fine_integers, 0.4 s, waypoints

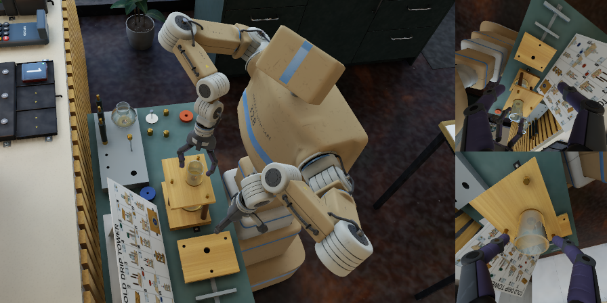R 310 2 219, 20 28 -94, -81 59 0, 73, tips 0 -45 146, 0 45 147. L 289 242 317, 7 -16 -98, 92 40 0, 90, tips 0 54 146, 0 -53 147. Base. Camera 614 665 1436, -29 -47 -83, -93 35 13
31032,182,21946,-12725,25183,2309,7312,0,-4514,14569,0,4458,14664,28863,24182,31688,16404,24961,-1467,9041,0,5368,14583,0,-5332,14703,0,0,0

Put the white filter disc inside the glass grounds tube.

31014,185,25005,-12720,25182,2315,7300,0,-4505,14573,0,4456,14665,28876,24168,31687,16405,24962,-1460,9065,0,5360,14586,0,-5364,14701,22,12,0
